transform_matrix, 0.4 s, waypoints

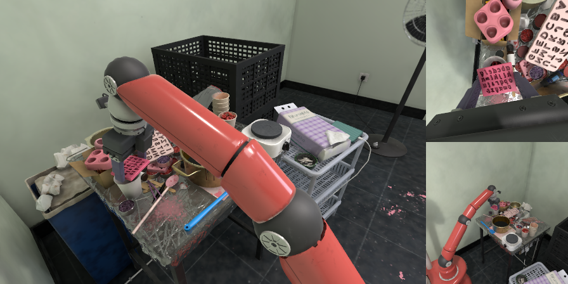R 650 89 101, 26 9 -96, 35 -94 0, 71. Camera 218 248 445, 57 -59 -57, -74 -67 -5
matrix: 0.902 0.346 0.257 0.650 0.333 -0.938 0.093 0.089 0.274 0.002 -0.962 0.101; gripper: 0.071

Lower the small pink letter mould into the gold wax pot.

matrix: 0.660 0.739 0.135 0.592 0.724 -0.674 0.149 -0.051 0.201 0.000 -0.980 0.121; gripper: 0.066
